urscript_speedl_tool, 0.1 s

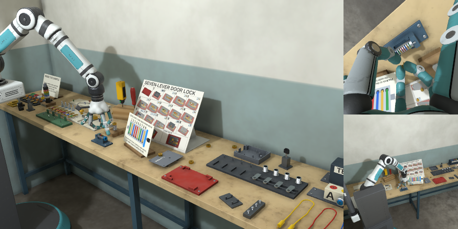R -387 664 1628, -1 100 0, 69 0 73, 10, tips 0 -13 133, 109 -35 133, 8 11 133, -8 11 133, -113 -37 129. Base. Camera 750, -2 35 94, 100 5 0

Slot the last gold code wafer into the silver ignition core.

speedl(in_tool([-0.051, -0.021, 0.088, 0.00, 0.00, 0.00]), a=5)
rq_move(240)
set_thumb([0.000, 0.000, 0.000])
set_index([0.000, 0.000, 0.000])
set_middle([0.000, 0.000, 0.000])
set_ring([0.000, 0.000, 0.000])
set_little([0.000, 0.000, 0.000])
set_base([0.000, 0.000, 0.00])
